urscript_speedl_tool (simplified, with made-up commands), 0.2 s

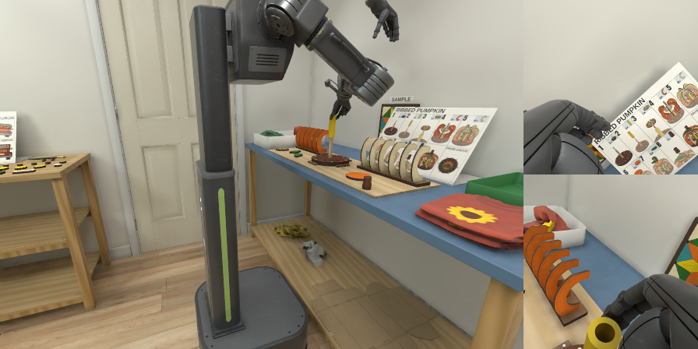R 336 65 1170, -35 90 27, 63 1 78, 23, tips 13 20 104, 20 55 106, 4 55 105, -9 36 47, -19 35 43. L 452 -228 985, 0 100 0, -94 0 -35, 81, tips 13 10 103, 18 -89 104, 3 -90 105, -11 -90 102, -24 -88 86. Base. Camera 1088, 0 28 96, 100 1 0

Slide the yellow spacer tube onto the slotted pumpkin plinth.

right: speedl(in_tool([-0.068, 0.003, 0.144, 0.00, 0.00, 0.00]), a=5)
right: rq_move(230)
right: set_thumb([0.000, 0.000, 0.000])
right: set_index([0.000, 0.000, 0.000])
right: set_middle([0.000, 0.000, 0.000])
right: set_ring([0.000, 0.000, 0.000])
right: set_little([0.000, 0.000, 0.000])
left: speedl(in_tool([0.000, 0.000, 0.000, 0.00, 0.00, 0.00]), a=5)
left: rq_move(0)
left: set_thumb([0.000, 0.000, 0.000])
left: set_index([0.000, 0.000, 0.000])
left: set_middle([0.000, 0.000, 0.000])
left: set_ring([0.000, 0.000, 0.000])
left: set_little([0.000, 0.000, 0.000])
set_base([0.000, 0.000, 0.00])
